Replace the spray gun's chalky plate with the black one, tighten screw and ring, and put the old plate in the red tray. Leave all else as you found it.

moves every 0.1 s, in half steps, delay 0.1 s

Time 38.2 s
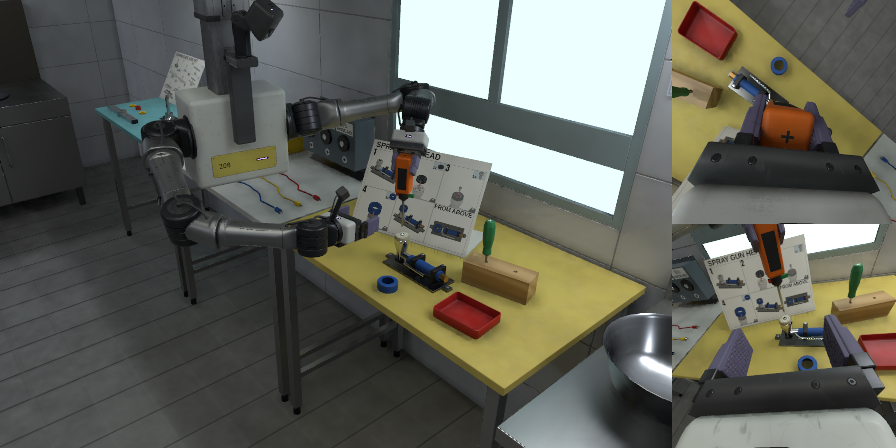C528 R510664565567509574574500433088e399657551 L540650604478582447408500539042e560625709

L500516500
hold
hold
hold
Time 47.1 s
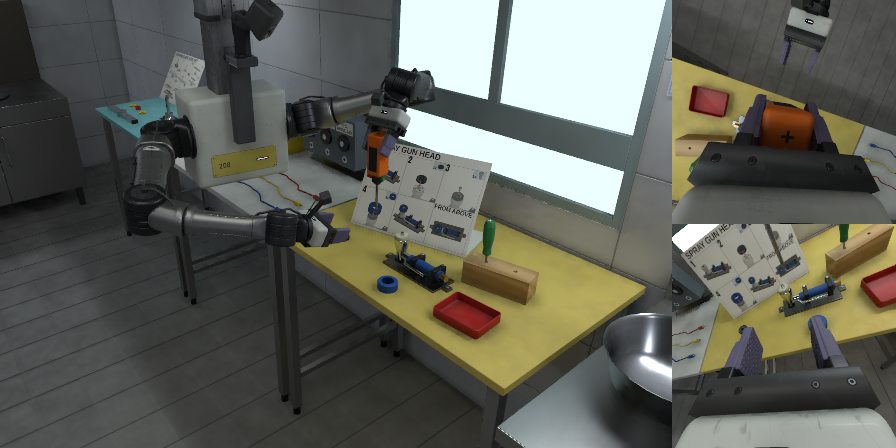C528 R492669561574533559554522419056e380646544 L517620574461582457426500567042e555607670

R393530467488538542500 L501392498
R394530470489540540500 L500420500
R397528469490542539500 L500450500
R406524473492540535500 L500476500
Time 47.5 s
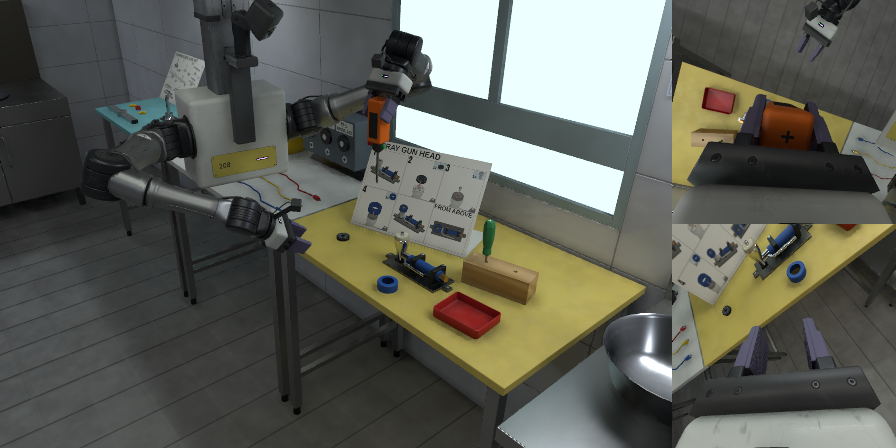C528 R470675554573559534522527406044e361623543 L517600574461582457426500567042e551598666

R419520476495538530500
R441514482502534523500
R463508487507530516500
R483504494506518509500
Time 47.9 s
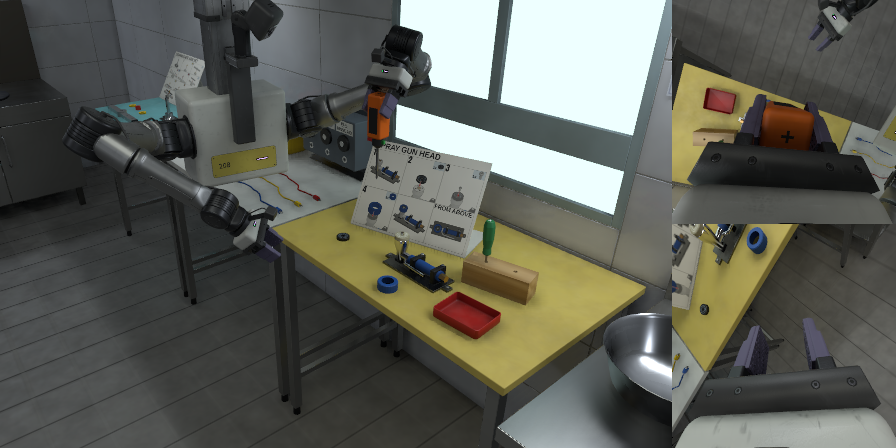C528 R454679549567572515491528404044e356601549 L517599574461582457426500567042e550596665

R497502498
hold
hold
hold
hold
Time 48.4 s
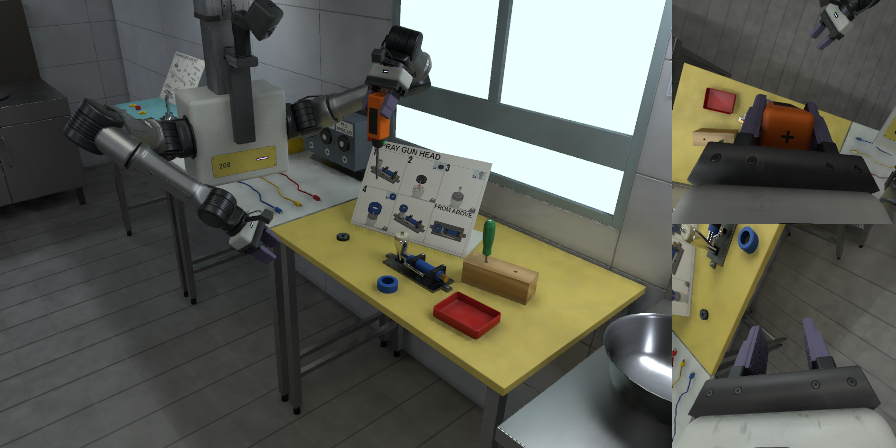C528 R453679549566574513485530406044e357597550 L517599574461582457426500567042e550597665

B500499502
B500498508
B501497516
B501495525
L503496499 B501493533
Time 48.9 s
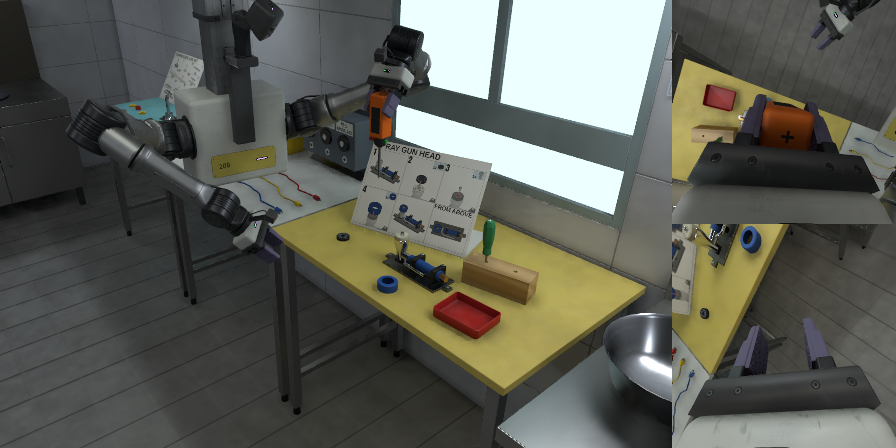C528 R456680550566574515488530405044e359597549 L519599576463582456424500565042e550597668

B501491542
B501489549
B501487556
B501485563
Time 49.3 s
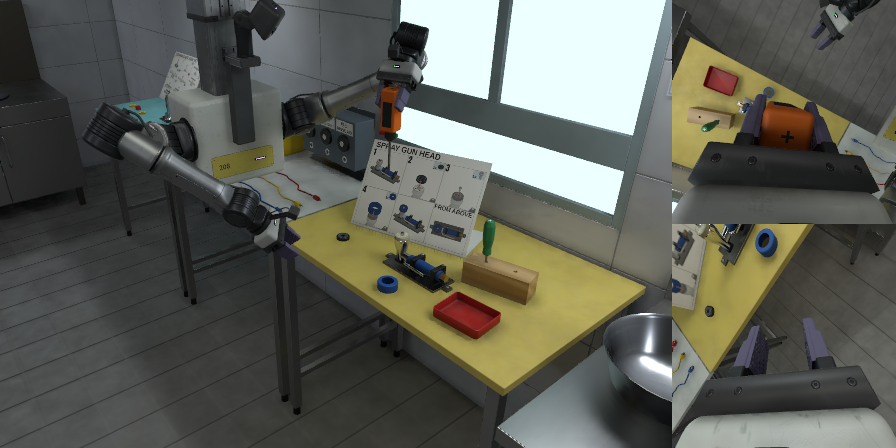C528 R468680554563574523500530404044e371597541 L527598588468582452416500554042e546597682

B500483569
B499482574
B498481578
B496480582
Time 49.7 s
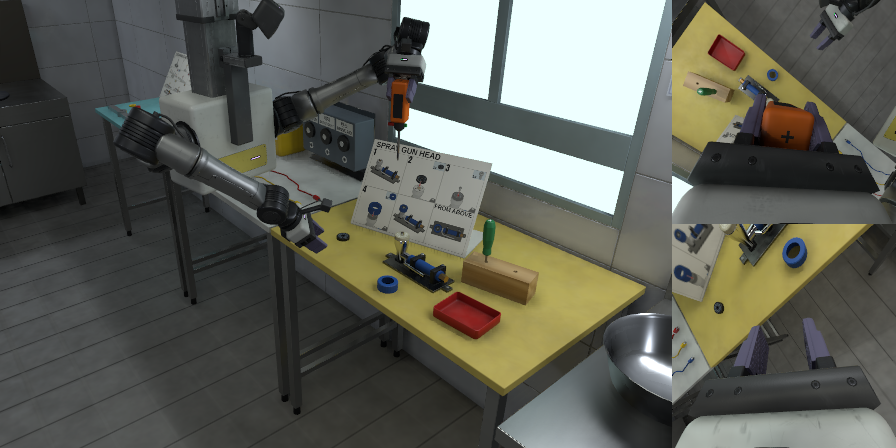C528 R484680564557574535519530406044e391597532 L535599609479582446407500536042e536597704

B495479584
B494479586
B493479587
B492479587
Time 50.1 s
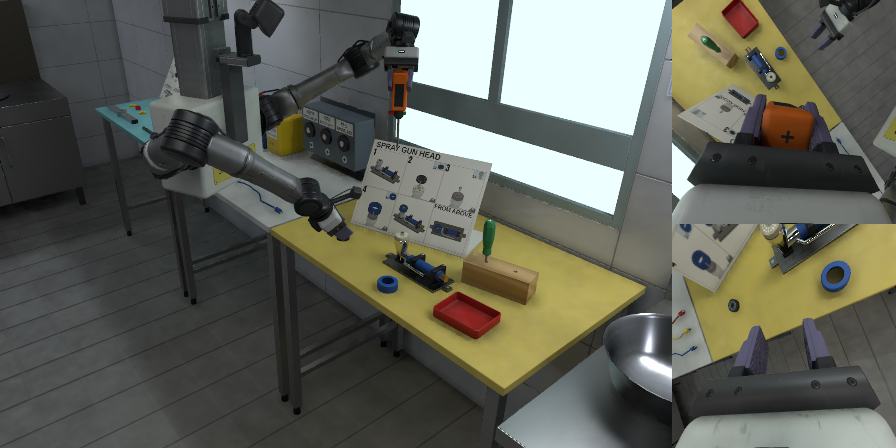C528 R499679581547574548542530414044e416597528 L538598638493582443401500513042e516597729

B490480586
B489482584
B489484581
B489485577
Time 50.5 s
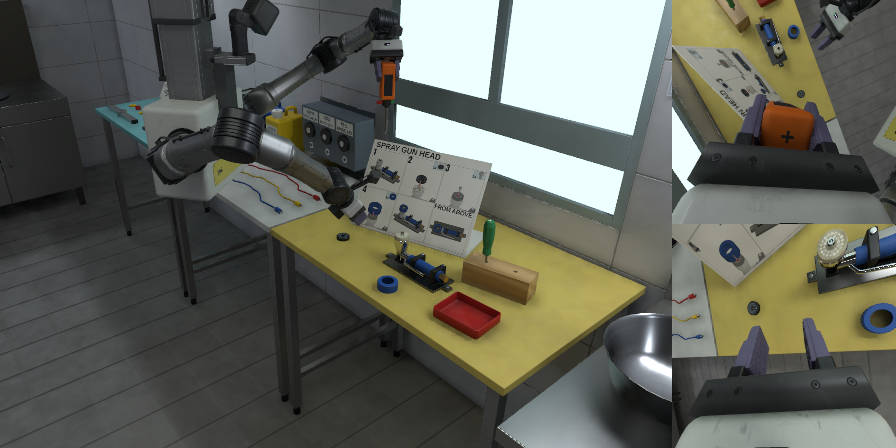C528 R508680604534574558561530427044e441597531 L531599668507582443401500488042e488597751

B488487573
B489488568
B490490562
B490492555
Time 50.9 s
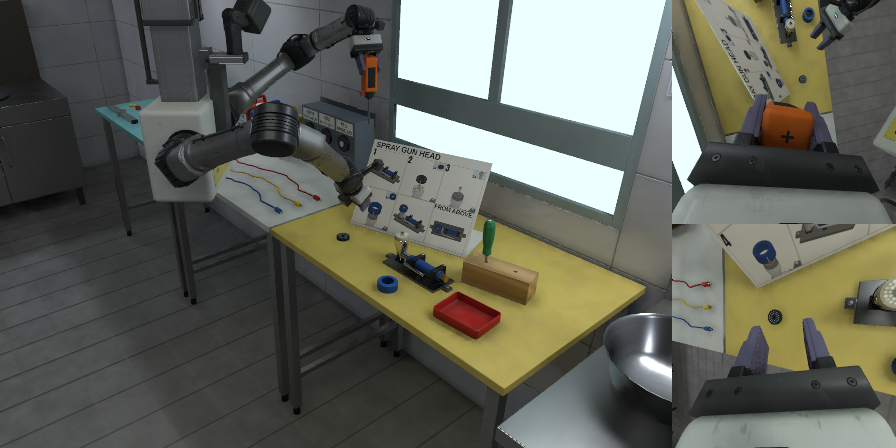C528 R510680625521574564575530441044e460597541 L520599693518582445405500468042e459597765

B491494547
B493495540
B495496532
B496497524
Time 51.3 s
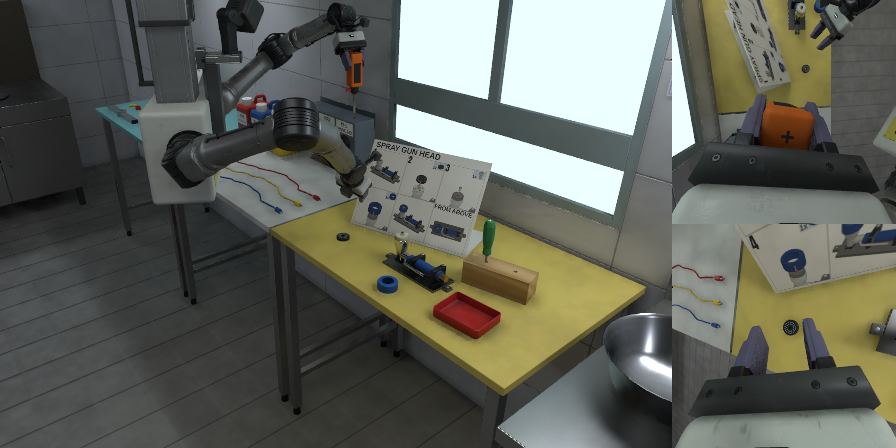C528 R508680640513574566582530451044e471597550 L509599708526582448410500456042e438597772

B497499515
hold
hold
hold
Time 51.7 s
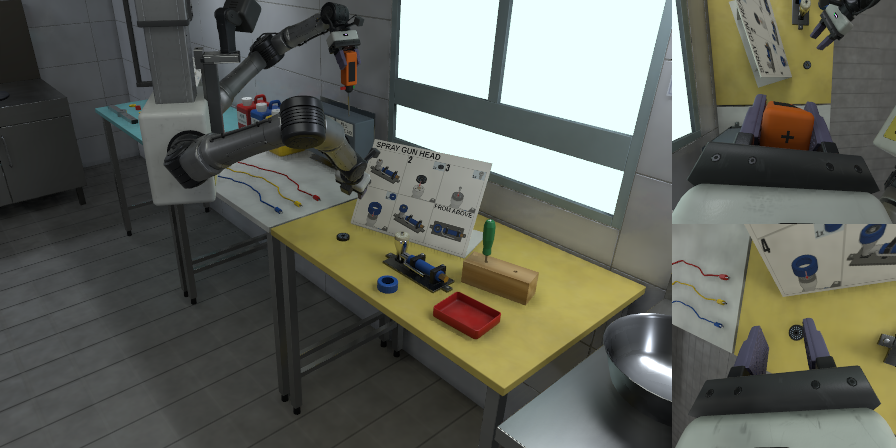C528 R508680644510574567584530454044e474597554 L506599712527582449412500452042e431597774

hold
hold
R509504489495512504500
R522508476490524508500
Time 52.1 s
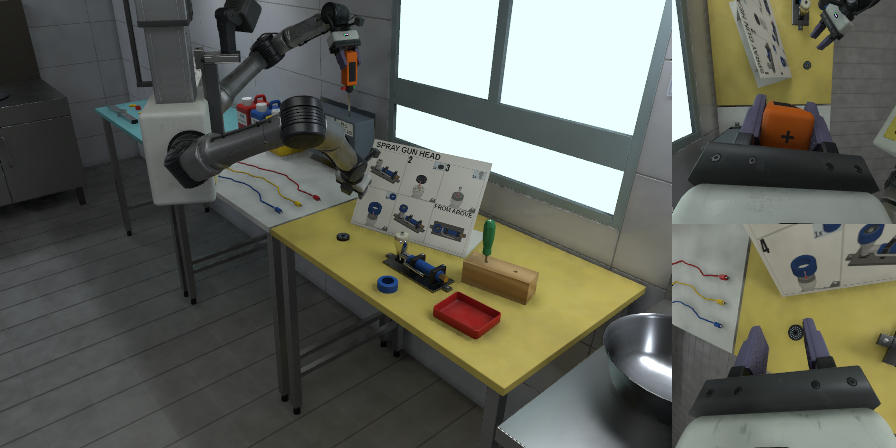C528 R508680644510574567584530454044e474597554 L506599712527582449412500452042e431596774

R530510467490530505500e492472516
R533512462487528502500e496492500
R532512459486526500500e497502489
R539514451482530498500e497504489
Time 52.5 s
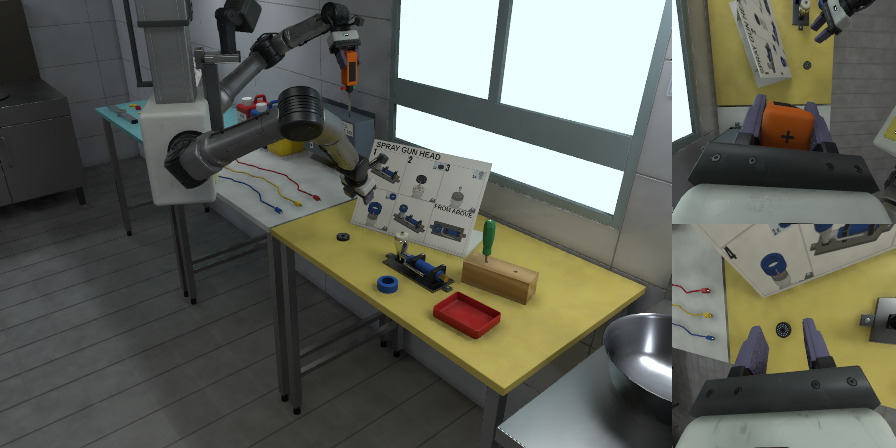C528 R514682636520580557572528436044e473593556 L506598712527582449412500452042e431597774

R550518442480536495500e499506490
R555520433477542491500e501516487
R562520426476546490500e504534474
R565520422475550487500e508554465
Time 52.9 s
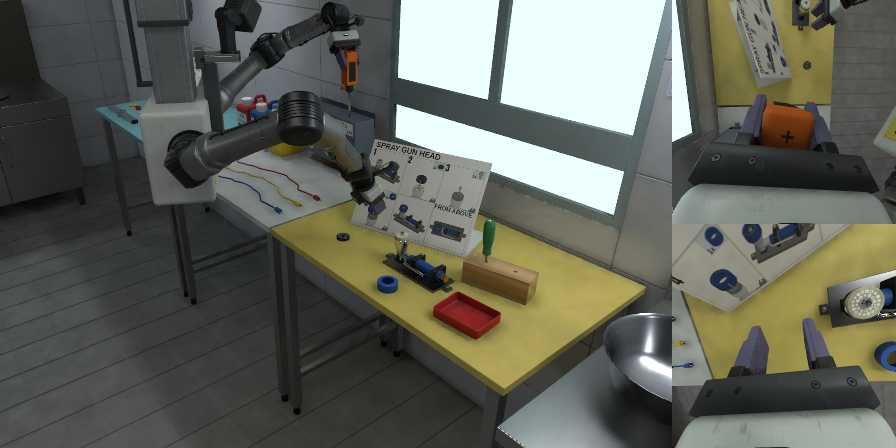C528 R524686624536585538553514416044e473595553 L506599712527582449412500452042e431596774

R560518426480548487500e509562463
R551516437486544489500e507558469
R537512455494540491500e506554475
R524506473500532493500e503542480
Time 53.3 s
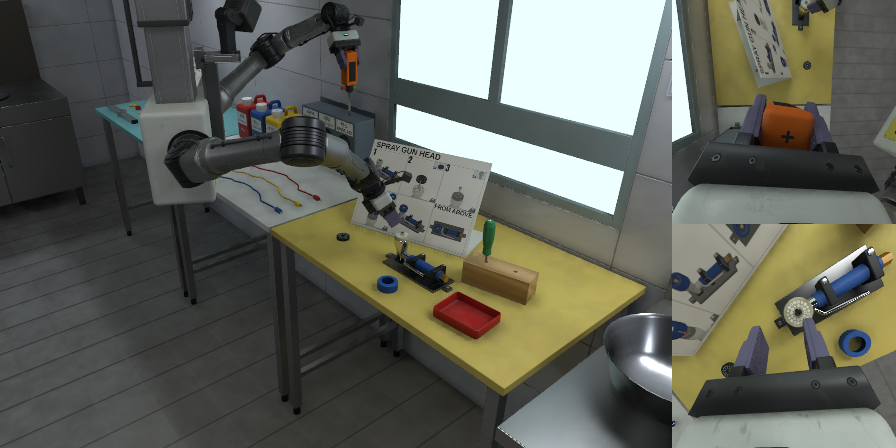C528 R536689610551585512523500403044e475606546 L506598712527582449412500452042e431596774

R510502487502518497500
hold
hold
R515506502500498500478e504514500
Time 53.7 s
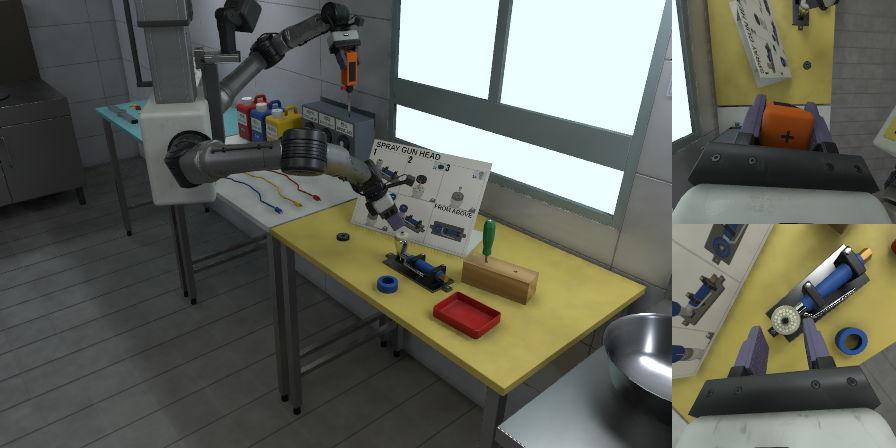C528 R538690607554584507512500401044e475612544 L506598712527582449412500452042e431597774

R528514503e511534502
R535522505e512546500
R530524505e513544506
R520526503e510534506
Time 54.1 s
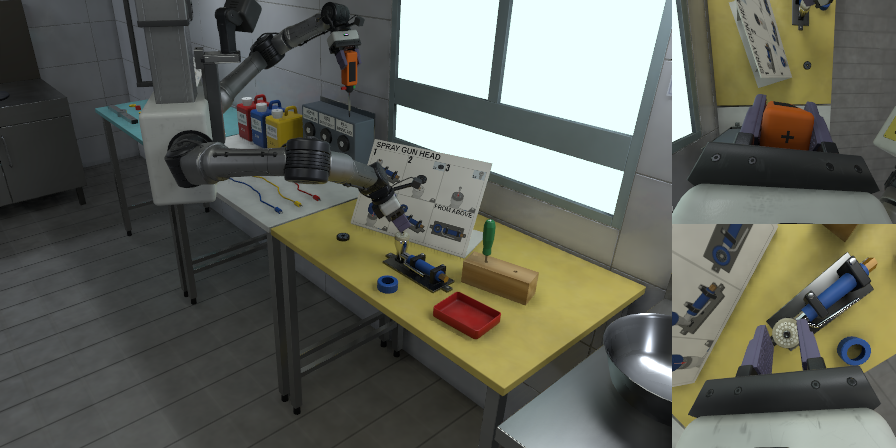C528 R543693608553584507513500401027e477617544 L506598712527582449412500452042e431596774

R507524500500500500500
R500516500
hold
hold
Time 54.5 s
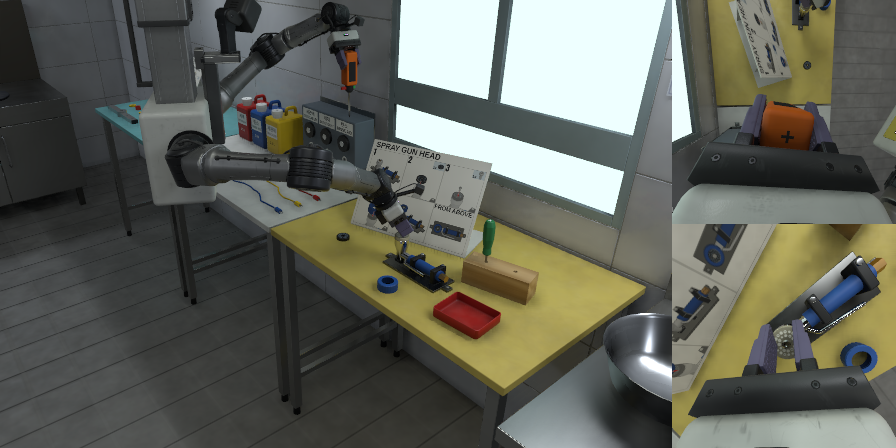C528 R545697608553584507513500401022e478622545 L506598712527582449412500452042e431597774

R502500501500500500478
hold
R500500500
hold
hold
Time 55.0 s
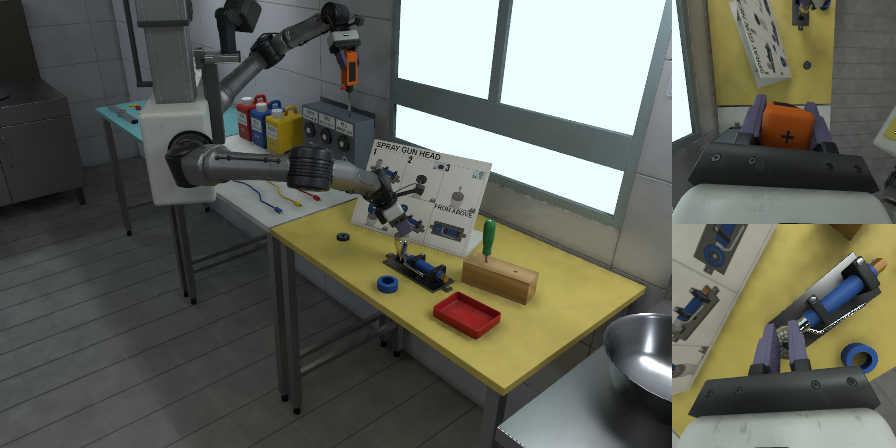C528 R545697608553584507513500401010e478622545 L506598712527582449412500452042e431597774

hold
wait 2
R500490500
R500478500
R498464503497494501500
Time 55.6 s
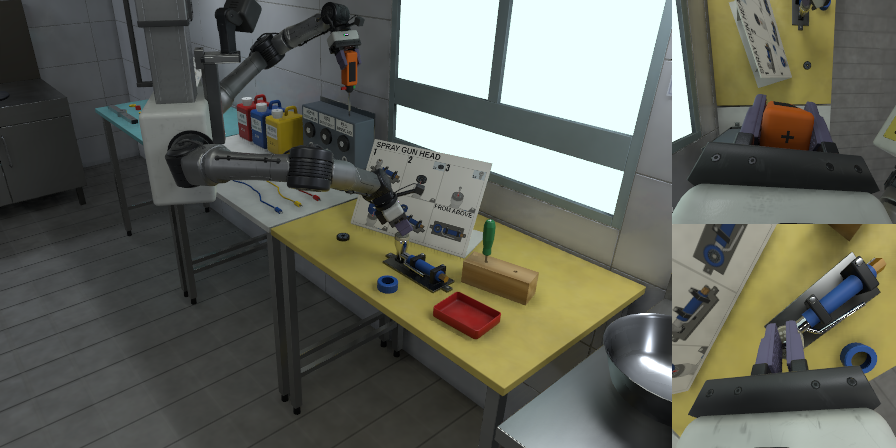C528 R545697608553584507513500401009e478622545 L506598712527582449412500452042e431597774

R490462508494490499500
R465476526496486500500
R437496545497482501500e497484501
R413510561499480502500
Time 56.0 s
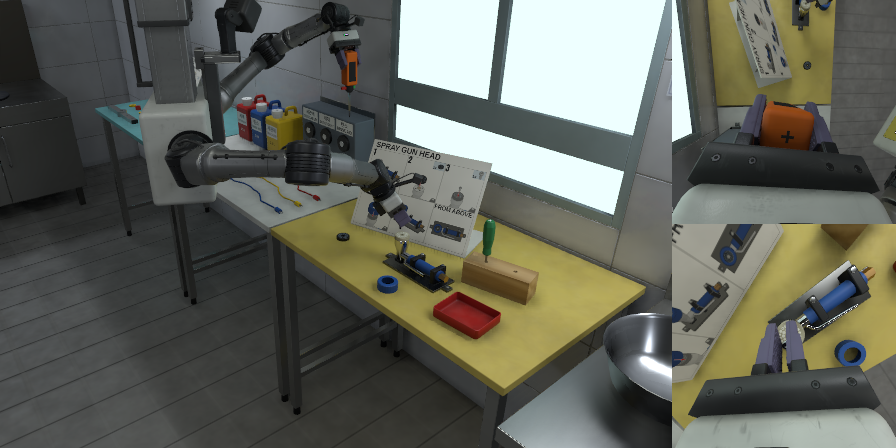C528 R542690610553584508519497402009e477618544 L506598712527582449412500452042e431597774

R402514571501480503500
R399516572502482501500
R398516573502480501500e516508527
R396518572503480502500e519506538
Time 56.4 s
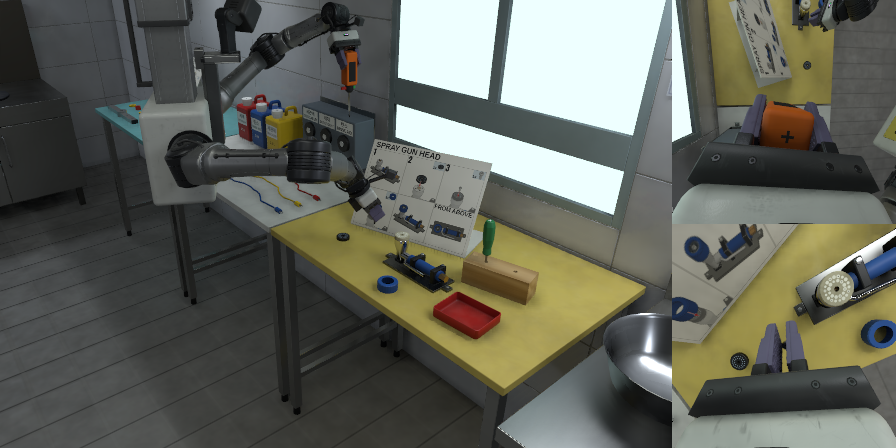C528 R522692624551585515532497405009e478618546 L506598712527582449412500452042e431596774

R399518572503480502500e522510544
R401522568502482501500e525522546
R412528563500482500500e527530552
R438548544503488499500e522542544
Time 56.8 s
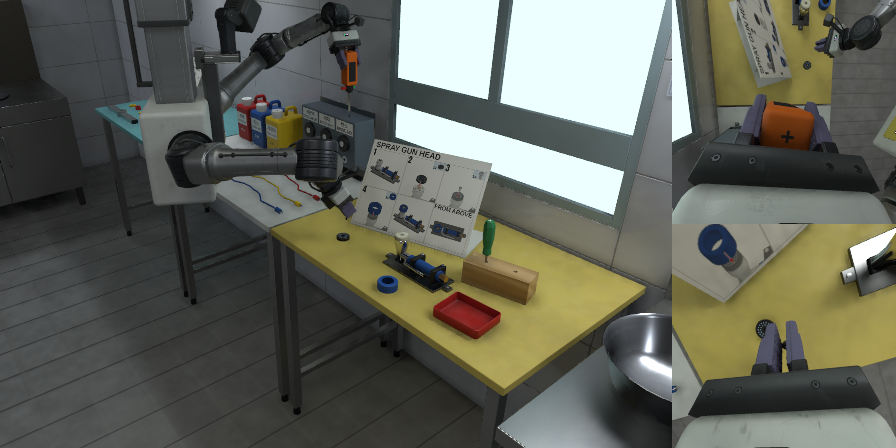C528 R501696638548585523545499411009e482621554 L506598712527582449412500452042e431596774

R466564524
R488558509
R496540502
R500520500
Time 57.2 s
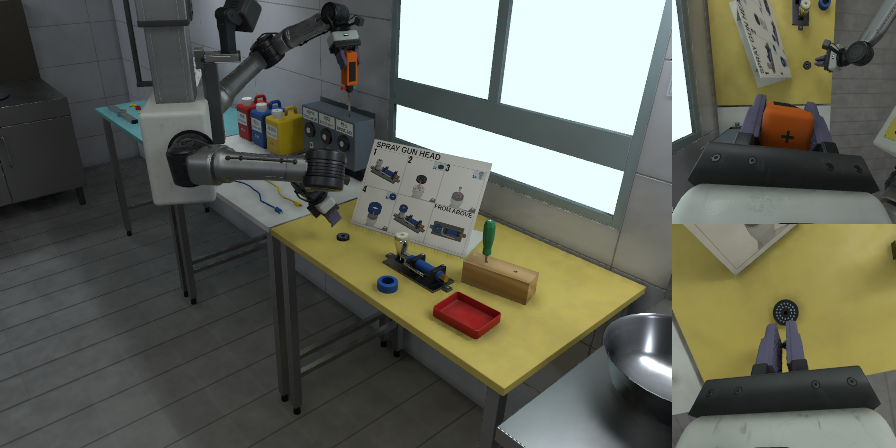C528 R492707645547584527550500413009e486631562 L506598712527582449412500452042e431596774

hold
hold
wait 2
R511504505
R523510512
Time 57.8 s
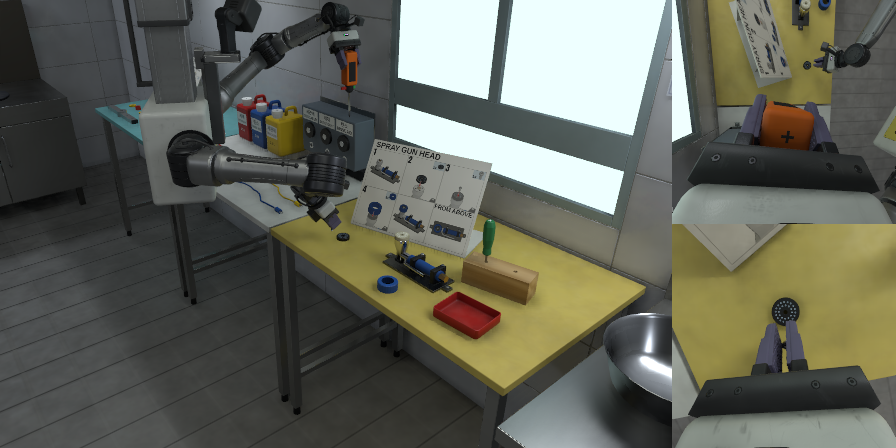C528 R492710645547584527550500413009e486633562 L506598712527582449412500452042e431596774

R533514518e506498520
R537516520
R532516517
R523514512
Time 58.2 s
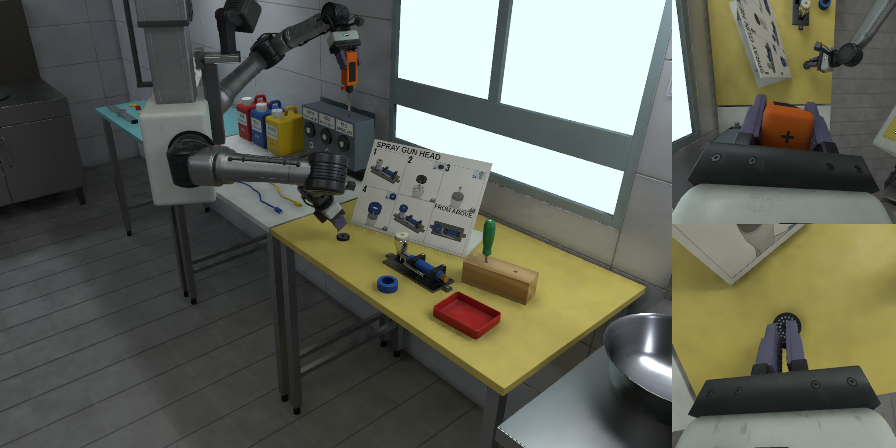C528 R498712648547584527550500413009e487633565 L506599712527582449412500452042e431597774

R510514506
R503514502
hold
R502504501
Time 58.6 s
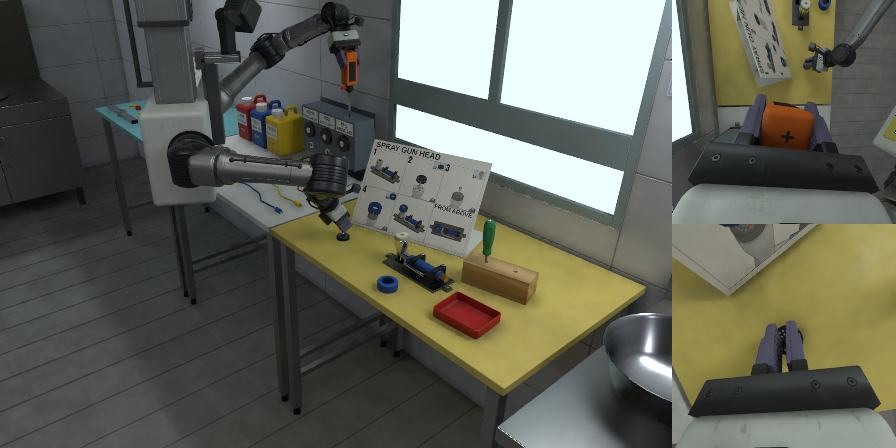C528 R501715650547584527550500413009e488636567 L506598712527582449412500452042e431597774

hold
R500500500
hold
hold
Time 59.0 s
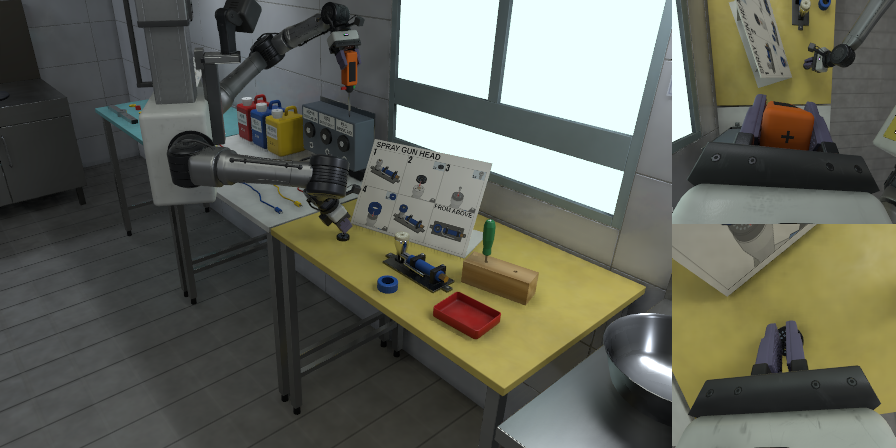C528 R501716650547584527550500413009e488636567 L506598712527582449412500452042e431597774

R500502500
R500504500
R500508500
R500510500
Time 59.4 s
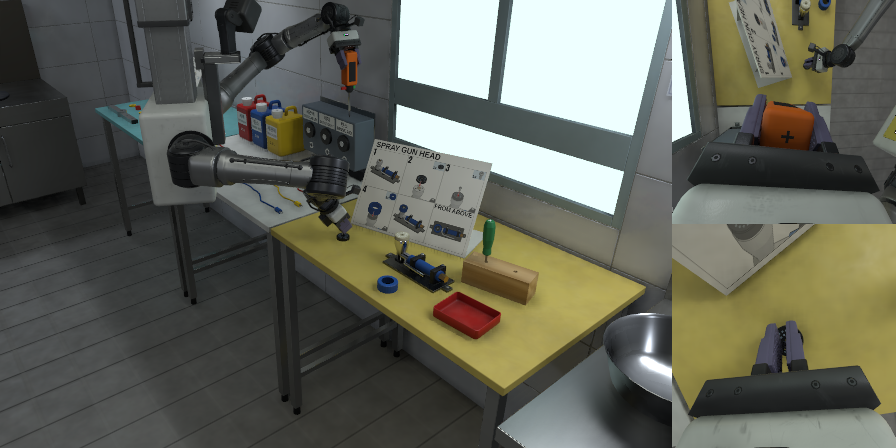C528 R501716650547584527550500413009e488637567 L506598712527582449412500452042e431597774

R500510500
R502508501
R502506501
R500504500
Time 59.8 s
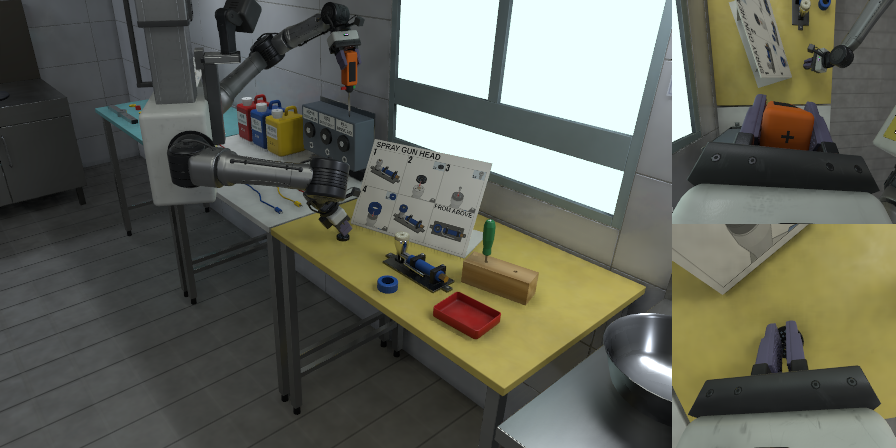C528 R501718650547584527550500413009e488638567 L506598712527582449412500452042e431597774

R500502500
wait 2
R500500500500498500513
hold
R500500500500500500500
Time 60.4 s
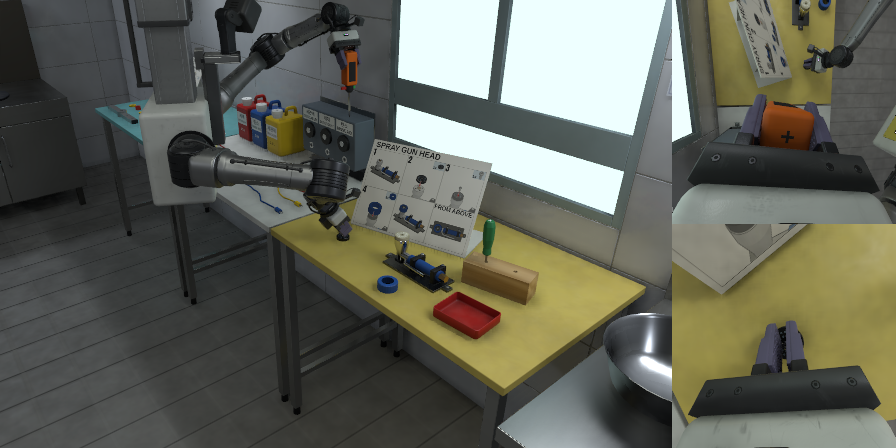C528 R501719650547584527550500413009e488639567 L506598712527582449412500452042e431597774

hold
hold
hold
R500496500
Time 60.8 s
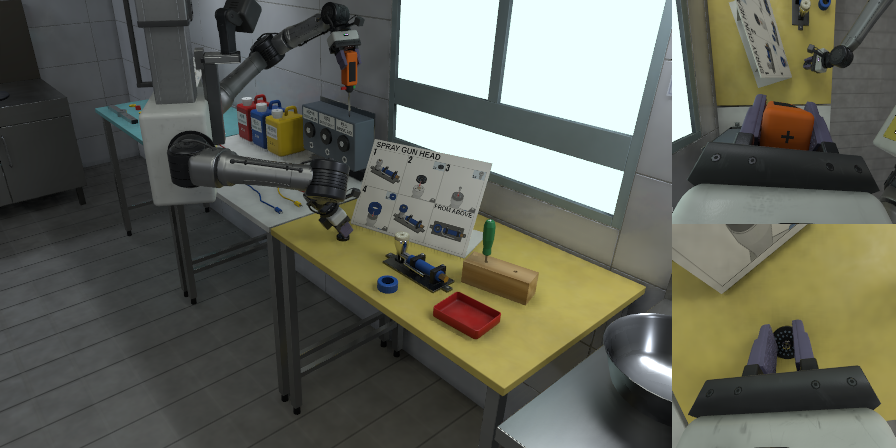C528 R501719650547584527550500413022e488639567 L506598712527582449412500452042e431597774

R500482500e501482503
R502462501e499466497 Le500498500
R502434501e497450493
R504412498500502500538e493434484
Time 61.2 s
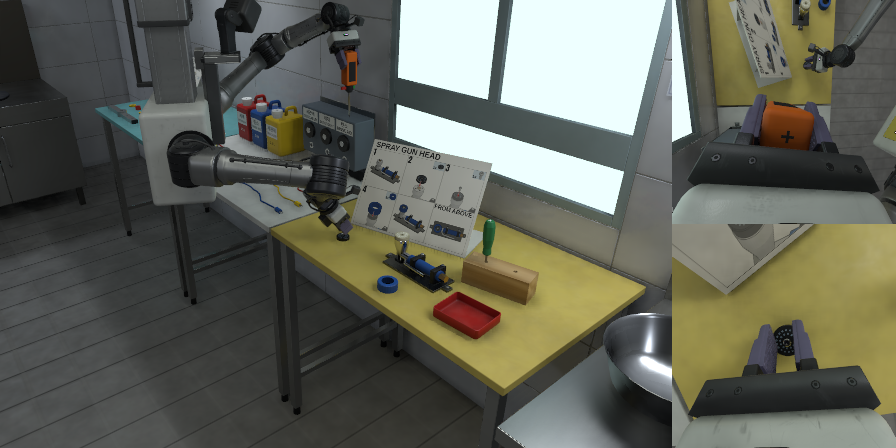C528 R501715650547584527550500414022e488635567 L506598712527582449412500452042e431596774

R510398492502506501500e488424478
R523396481502510504500e481424470
R544410459502516504500e474436451
R566426440501518503500e469448443
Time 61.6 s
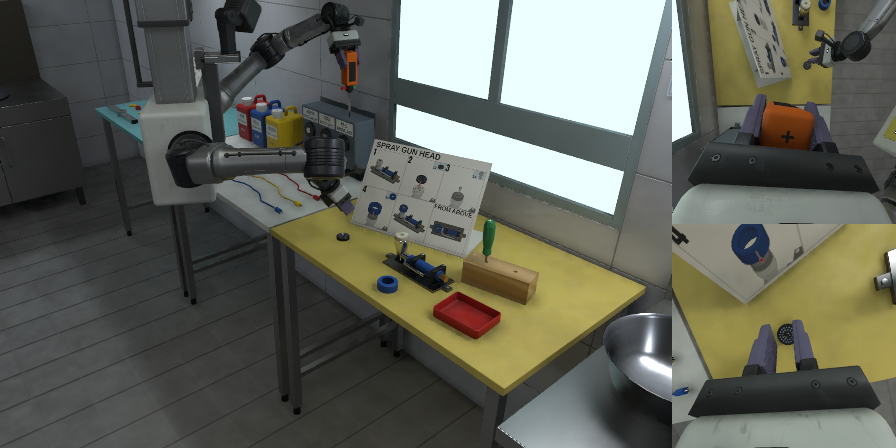C528 R504693647547585526546502411026e484618560 L506598712527582449412500452042e431596774

R581452423497520501500e470470442
R589472417498520499500e473484448
R593490414498520499500e478498456
R594500412497520498500e483506463
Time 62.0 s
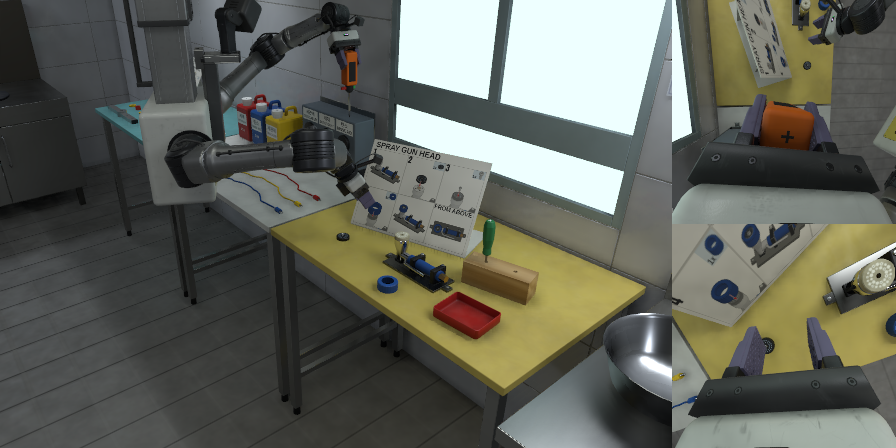C528 R518684633549585519534501406057e479614551 L506598712527582449412500452042e431596774

R591512413497520498500e489514472
R586520419498520499500e494518480
R570530433500518500500e498524487
R551538452501516498500e501524494
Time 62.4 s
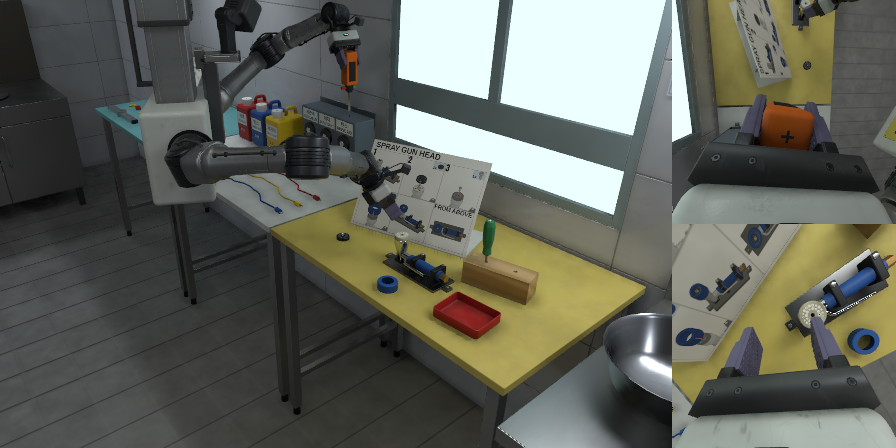C528 R537686615552585511520500402060e477616545 L506598712527582449412500452042e431596774

R530542471501510498500
R514546490
R504542498
R502534501498500499473
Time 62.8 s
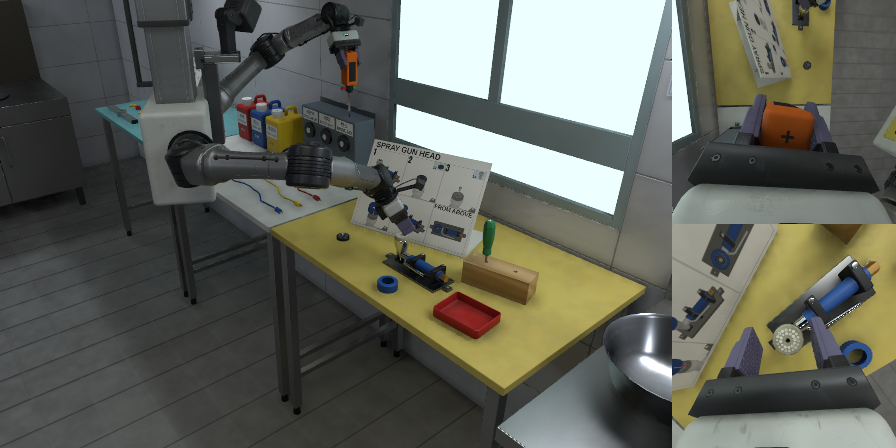C528 R545695608553585507513500401060e478621544 L506598712527582449412500452042e431596774

R500518500
hold
hold
hold
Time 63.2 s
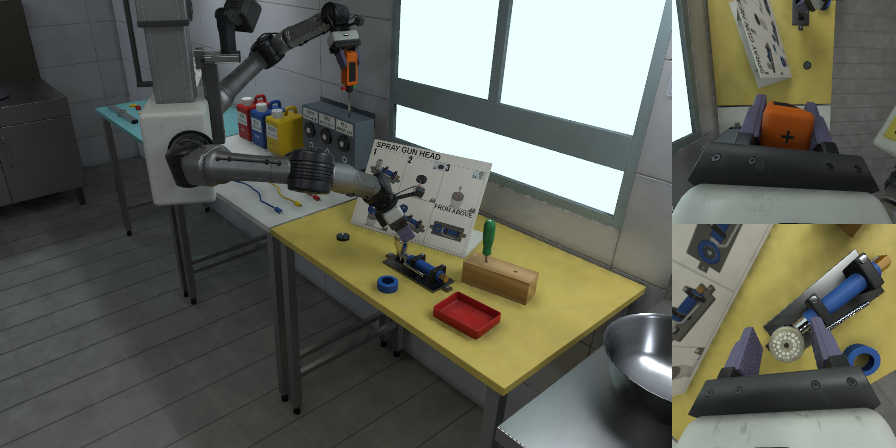C528 R545699608553585507513500401060e478624545 L506598712527582449412500452042e431596774

hold
hold
hold
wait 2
R502484501504504500500
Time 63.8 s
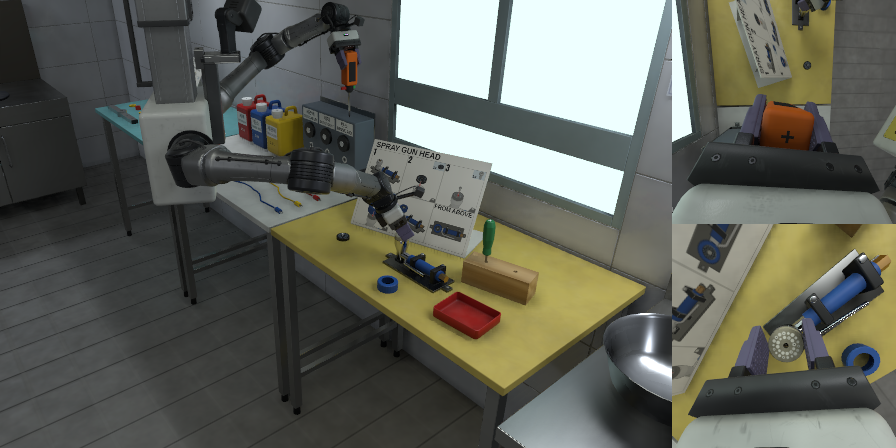C528 R545699608553585507513500401043e478624545 L506598712527582449412500452042e431596774

R502468497506508501500
R510462480504510500500
R520468460503512499500e487484483
R532478430501514498500e484490476
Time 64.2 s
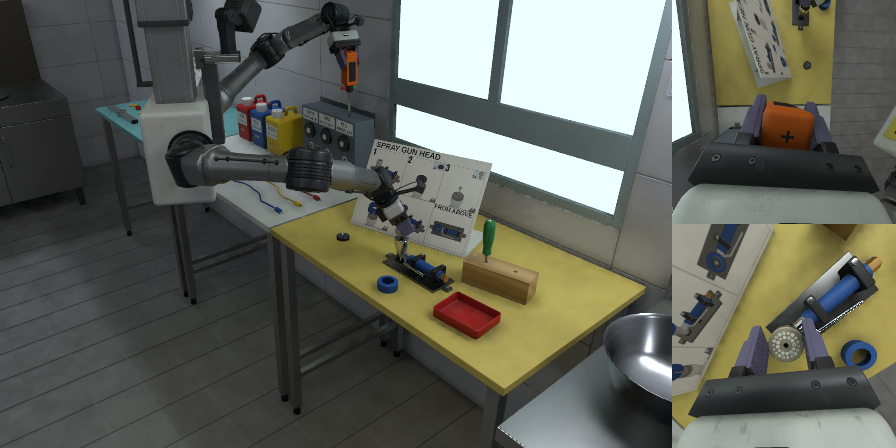C528 R545694607553585507508503400043e477622543 L506598712527582449412500452042e431596774

R543486404499516497500e480496468
R551496388497516498500
R553496384497516498500
R553498384498516496500e485526472
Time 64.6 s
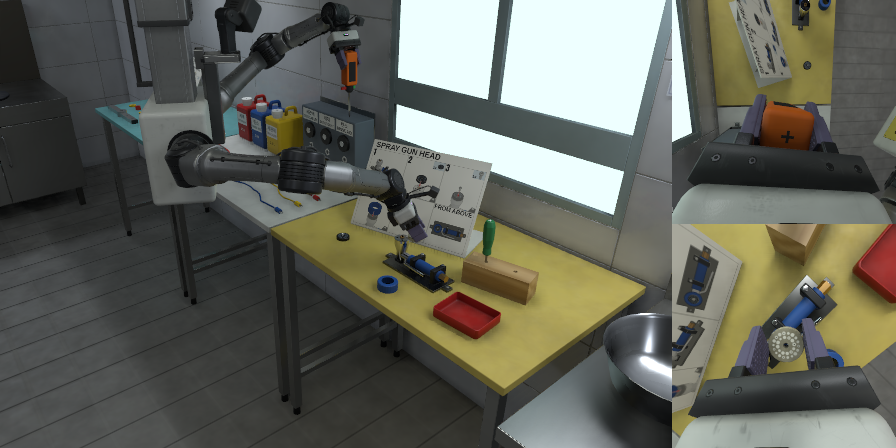C528 R554691589554584501498502400043e473621537 L506599712527582449412500452042e431596774

R553500384498516496500e487532475
R554506383498516496500e494526487
R554512383496516495500
R553524384496516495500
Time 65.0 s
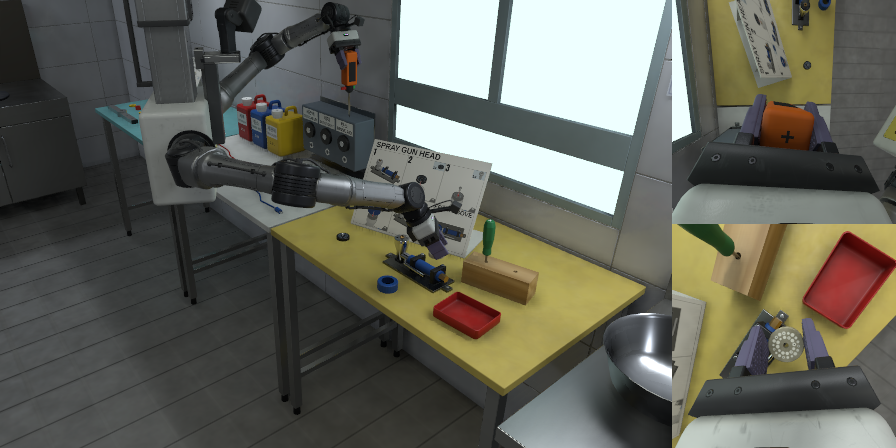C528 R565691565556583493486501401043e470626532 L506599712527582449412500452042e431596774

R549536391498516496500
R542544409498514496500
R535548428500512496500
R521546459
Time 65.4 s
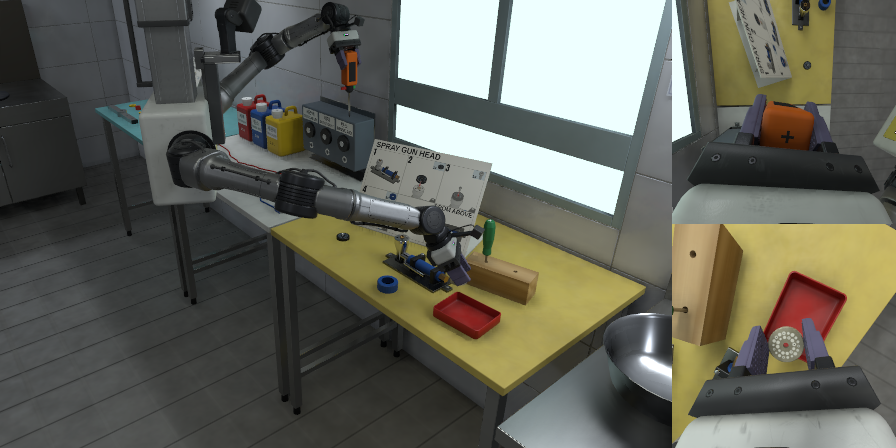C528 R575698542556581486476500403043e473634535 L506598712527582449412500452042e431596774

R507538485499504497500
R502522501
hold
hold
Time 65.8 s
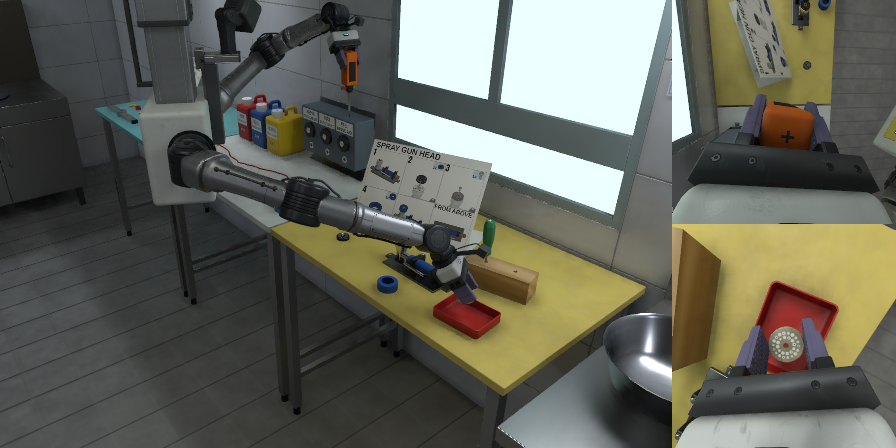C528 R577706537557580483472500404043e475640538 L506598712527582449412500452042e431596774

hold
R503512499
R503526499
R503542499
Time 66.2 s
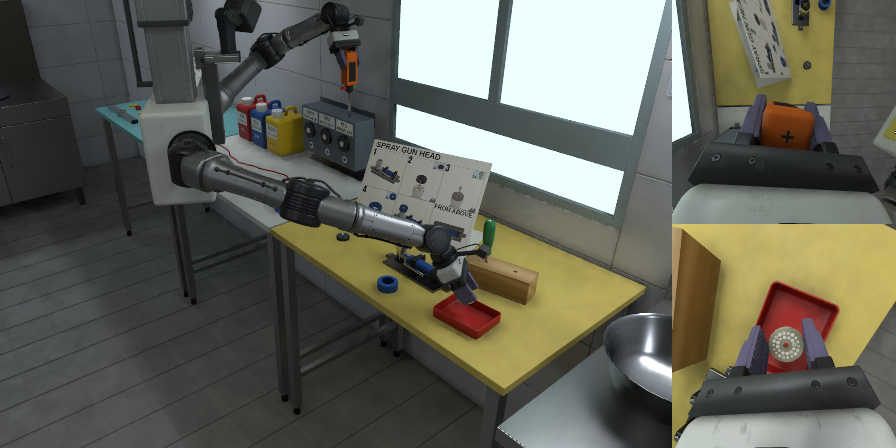C528 R578706537557580483472500404043e475641538 L506598712527582449412500452042e431596774

R503550499
R501548498
R500536500
R500524500
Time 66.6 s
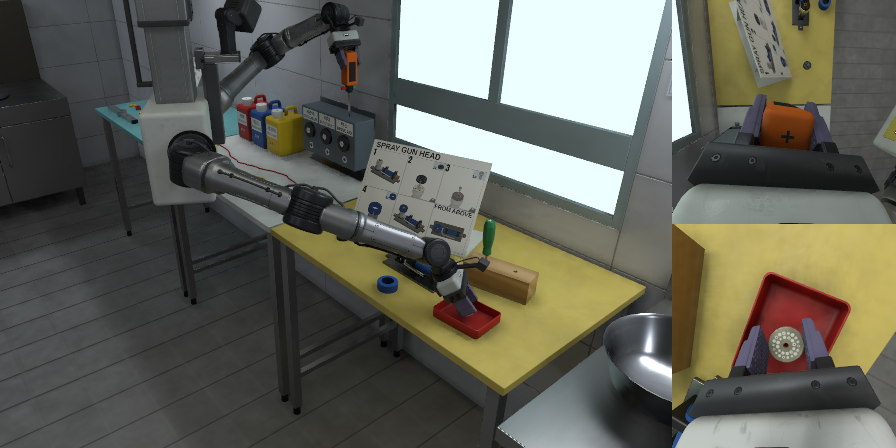C528 R578716536557580483472500404043e476647541 L506598712527582449412500452042e431597774

R502518501
hold
hold
R500500500
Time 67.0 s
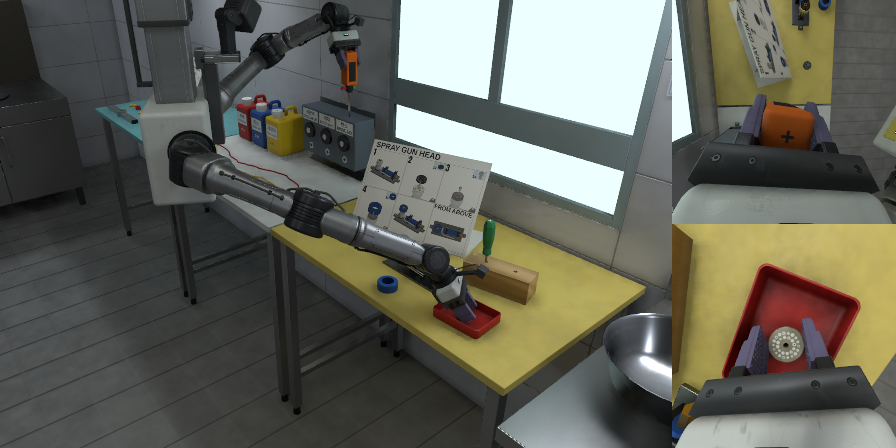C528 R578720536557580483472500404043e477650543 L506598712527582449412500452042e431596774

hold
R500500500500500500513
hold
hold
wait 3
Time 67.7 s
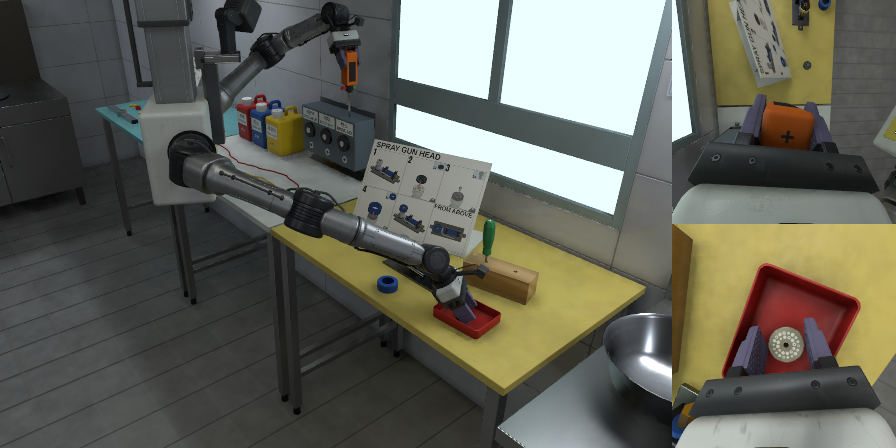C528 R578720536557580483472500404051e477650543 L506598712527582449412500452042e431596774

R500498500
R500482500
R500460500499498502500
R499428502496494502500e493448477
